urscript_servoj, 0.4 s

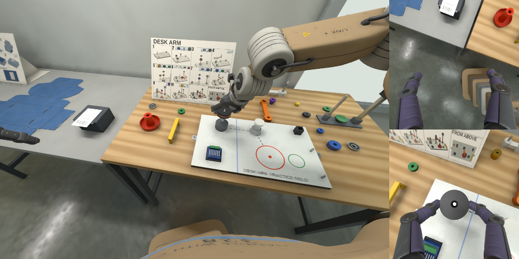R joints 114 30 -113 110 -69 -18 -97, 499 -231 937, 52 -4 -85, -7 -100 0, 50, tips 0 -33 146, 0 33 147. L joints 162 53 -129 125 -78 27 -116, 356 357 1079, 30 0 -96, 0 -100 0, 126, tips 0 75 146, 0 -74 147. Torso joints 455. Base. Head -13 49. Camera 101 -17 1322, 64 -15 -75, -22 -98 0
servoj([1.9900, 0.5191, -1.9711, 1.9267, -1.1965, -0.3093, -1.6961]) # right
rq_move(153) # right
set_thumb([0.000, -0.033, 0.146]) # right
set_index([0.000, 0.033, 0.147]) # right
servoj([2.8207, 0.9207, -2.2542, 2.1819, -1.3532, 0.4697, -2.0172]) # left
rq_move(0) # left
set_thumb([0.000, 0.075, 0.146]) # left
set_index([0.000, -0.074, 0.147]) # left
set_torso([0.455])
set_base([0.000, 0.000, 0.0000])
set_head([-0.2219, 0.8494])

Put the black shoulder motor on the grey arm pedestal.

servoj([1.8792, 0.5100, -2.0096, 1.8996, -1.1252, -0.4207, -1.7239]) # right
rq_move(184) # right
set_thumb([0.000, -0.015, 0.141]) # right
set_index([0.000, 0.008, 0.139]) # right
